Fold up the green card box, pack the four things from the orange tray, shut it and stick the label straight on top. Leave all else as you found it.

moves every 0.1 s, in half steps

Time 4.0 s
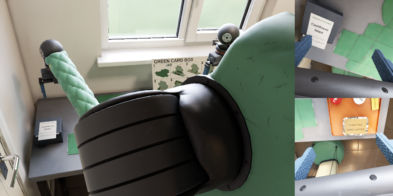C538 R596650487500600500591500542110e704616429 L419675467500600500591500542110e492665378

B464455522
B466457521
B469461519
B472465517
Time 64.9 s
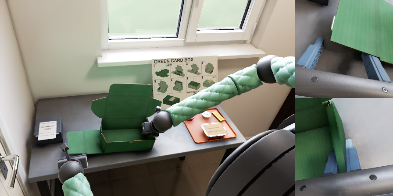C538 R521728467474584547595515526009e643619463 L439726424483558580596492526070e512690270

R499498498505500494500 L522466504507500470500
R499500498505500490500e465496501 L527468506509500468500
R499500498506500486500 L530468507508502466500
R500500500505500484500 L530464507506502465500
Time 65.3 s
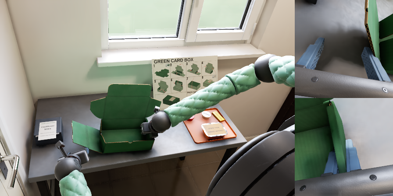C538 R520728467478585548596510526009e639618464 L445719425497556583592468525069e512690271

R500498500505500484500 L531456511503504463500
R500498500507498487500 L536450514499506465500
R502498499505498490500 L541446518495508464500
L545450522491512465500
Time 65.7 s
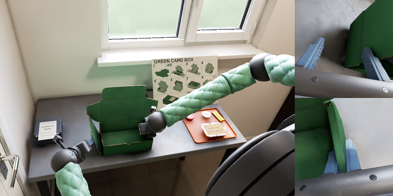C538 R520728467485585550596501527009e635618464 L452710429515555582580444522069e509690275

L546458525492514467500
L548476525492516469500e481494554
L550492526491518471500e484496557
L547508523490516476500
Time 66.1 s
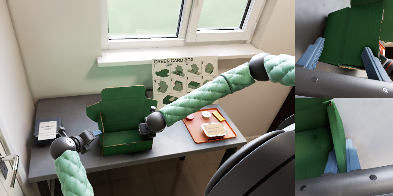C538 R520728467486586550596500526009e634618464 L462705434537554576568428518069e506689284

L543514522490514482500
L536522520490514488500
L529524518490514495500
L520518510
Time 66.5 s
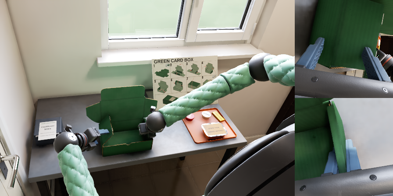C538 R520728467487586550597500526009e634618464 L469709438549554568562423516070e503688291

hold
L504500499
hold
L502498499499500503481
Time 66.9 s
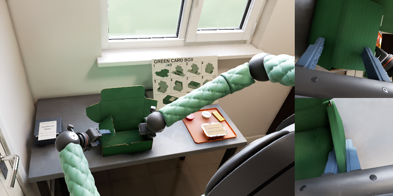C538 R520728467487585550597500526009e634618464 L470710439551555566562423516070e503687292

L504502507494502514500
L506506513488502529500
L505508515486502536500
L505508515487502538500
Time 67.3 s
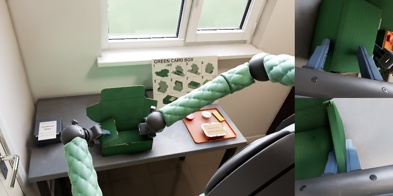C538 R520728467487586550597500526009e634618464 L471711441544565562572433520051e499686292

L505508515486504536500
L505506515486502536500
L503510516488502535500
L503512516488502535500e492492534
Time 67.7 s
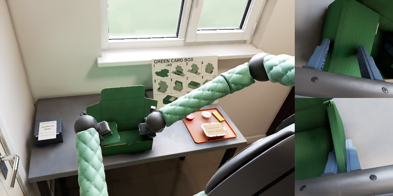C538 R520728467487586550597500525009e634618464 L471714445522582552589460524051e494684295

L501514516488502535500e497492537
L502518518490500535500e496492535
L498526521494500533500e499494532
L496532522499500532500
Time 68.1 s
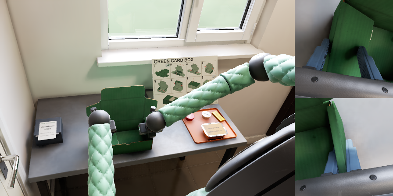C538 R520728467487586550597500525009e634618464 L471718449500589546596487526051e494683300

L493542525508498527500
L491546524515498521500
L494530514510500512500
L497508503504500505500
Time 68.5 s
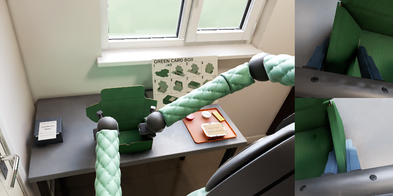C538 R520728467486586550596500526009e634618464 L469726454487585551597500526051e497684300

L500498500
hold
L499498498502500499460
L488500495500500500460
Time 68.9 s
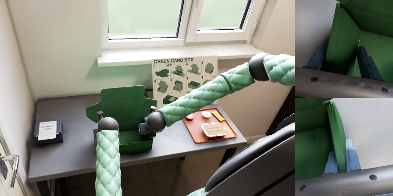C538 R520728467486585550596500526009e634617464 L469726454486585552597500526045e497684300

L481500493500500500460
L486500494500500500490
L488502495499500503490
L497504499499500503495
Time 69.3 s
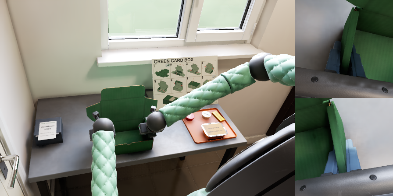C538 R520728467486585550596500526009e634617464 L465727453487585552597499526018e495684299

R499498498503500501500 L497498499501500502482
hold
hold
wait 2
L502502499500500500509
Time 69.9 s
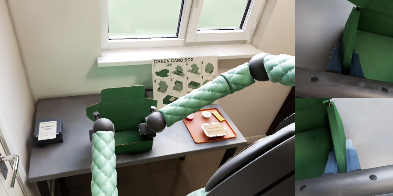C538 R520728467486585550597500526009e634618464 L465727453486584552597500526009e495684299

L502508499
L501514497
L501518497
L501524497
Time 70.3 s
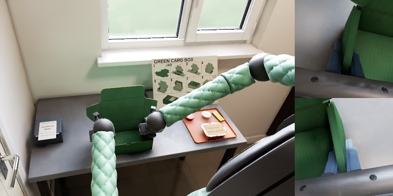C538 R520728467487586550597500526009e634618464 L465728453486585551597500526010e495683300

L501528497
L500534500503500501509
L500538500
L500538500
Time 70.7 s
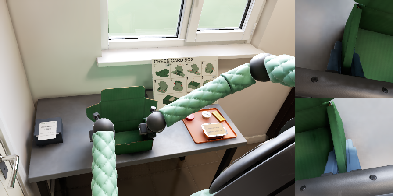C538 R521728467487586550597500526009e634618463 L465729452486586549597501526010e495683301

hold
hold
hold
hold
R496496499504498501540 L501514502511500501534
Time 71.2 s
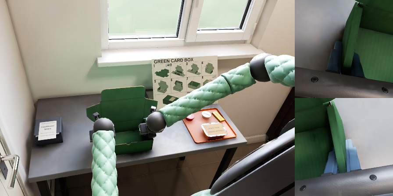C538 R521728467487586550597500526009e634618463 L465729452487587548597501526010e494683302

R496490499504498501540 L501492502
R498468494503500501540 L502468499
R503442491503500503540e506474513 L502446493
R506418486503500501540e510460518 L504424486
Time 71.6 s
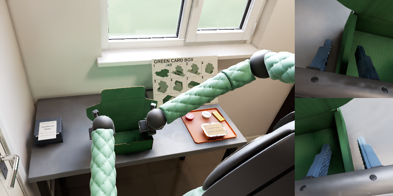C538 R520721466486585550596500526049e635615465 L465722452487585551597500526044e494684299

R510412484502498499540e512458519 L505416484
R518428484499486496540e518460517 L502418487503504501500
R526448488496476493540e527456519 L495428491500512500500
R530470495495470491540e530458516 L485448498500522500500
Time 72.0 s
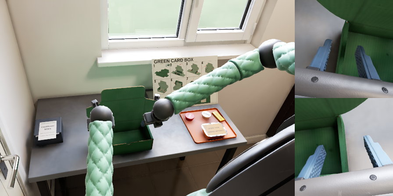C538 R524706463483586547592498538081e641605470 L465706449489584552598500520044e489682297

R534488496493466490540e531464513 L480470502501532497500
R534496496493464490500e529466512 L475484501501536497500
R534496496494466489500e526468511 L475486500502536499500
R536494493494464489500e524466509 L475488500502538499500
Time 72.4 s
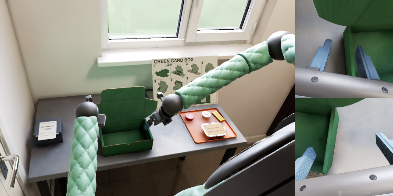C538 R531706463478590538579493561110e649597473 L459702450504584554600499494044e477676296

R538494494493464490500e526464509 L477488501502538499500
R540496494493466490500e521464508 L477488501499538498500
R541496496494466489500 L475490500499536498500
R543496497494464489500 L475490500502536499500
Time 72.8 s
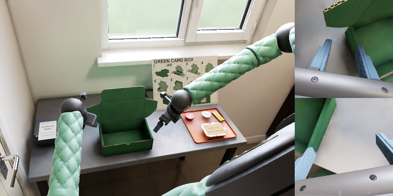C538 R540705462477593528559491580110e656588474 L454701451520584551594499466044e467669298

R548498500493464490500 L477490499502536499500
R557498501493466490500e523460505 L479488500501536497500
R567498506494466489500e525456505 L477488499499538498500
R579500513494468489500e549476497 L474488498500536500500
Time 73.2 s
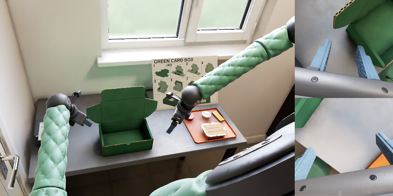C538 R552705463478596518535491593110e663579475 L448699451534583544581498441044e459663302

R593504517493468490500e574492489 L474488498502536499500
R605506521493470490500e589502483 L479488498502536499500
R606504523495472491500e586502479 L479488500500536500500
R604506524496474493500e578492480 L485490505500536500500
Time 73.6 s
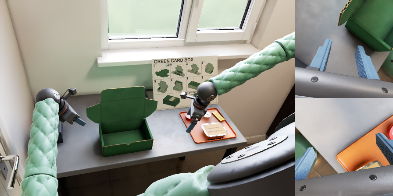C538 R571706468482598510516493599110e684578472 L444697451544583535565498424044e454657309

R606506525496474493500e578502474 L488488510500536500500
R605506526495474491500e571502473 L499492517499536498500
R604506524495474491500 L505490523501536497500
R606504525495472491500e566498471 L511490528502538499500
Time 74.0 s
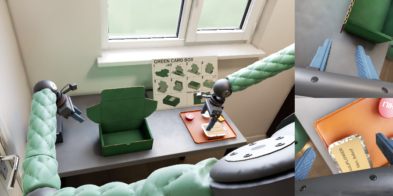C538 R597708475487599502493497600110e702576465 L443696456554582520538498407044e452650321

R600504523496474493500e558502471 L510492526500532500500
R588504519498478492500e541498479 L509494516500520500500
R564500516498484494500e520496490
R533498506499492496500
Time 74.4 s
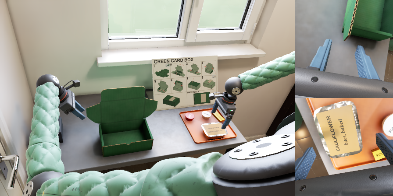C538 R614710479491600498479500598110e715574459 L445695459556582514526498403044e452646330

L496498495
hold
hold
hold
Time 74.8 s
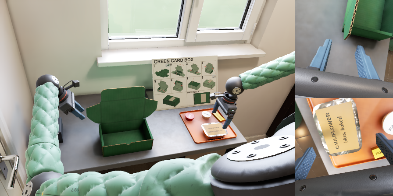C538 R615710479491600498478500598110e716574459 L444695459556582514526498403044e452646330

hold
L501498496
hold
hold
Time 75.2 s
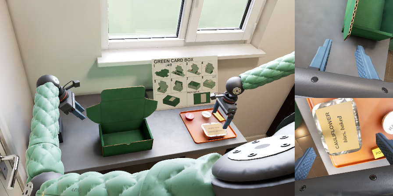C538 R615710479491600498478500598110e716574459 L444695459556582514526498403044e452646330

hold
hold
R499496496500502500500
hold
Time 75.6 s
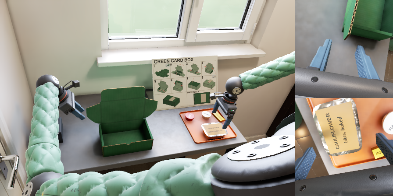C538 R615709479491600498479500598110e715574459 L444695459556582514526498403044e452646330

hold
hold
R491520490499500504500 L499498496
R482542483499500511500
R481554481497498511500
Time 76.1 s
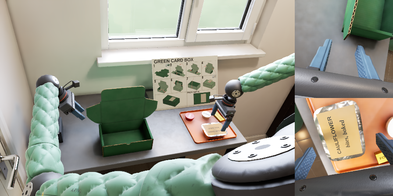C538 R613714478488599497479500598110e714577459 L444695459556582514526498403044e452646330

R484558484499498511500e464536513
R490556488500500506500
R496544495
R499524496
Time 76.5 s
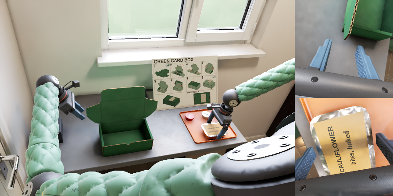C538 R611726476483598496478500598110e709583460 L444695459556582514526498403044e452646330

hold
hold
R501496496
hold
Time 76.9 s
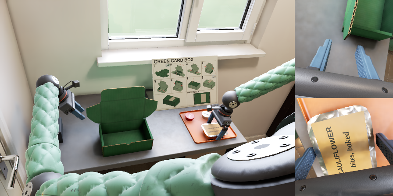C538 R611727476483598496479500598110e709584460 L444695459556582514526498403044e452646330

hold
R499496498500500500497
hold
hold
hold
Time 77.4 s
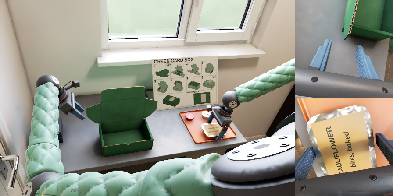C538 R611727476483598496479500598110e709584460 L444695459556582514526498403044e452646330

hold
hold
R499498496500500500497
hold
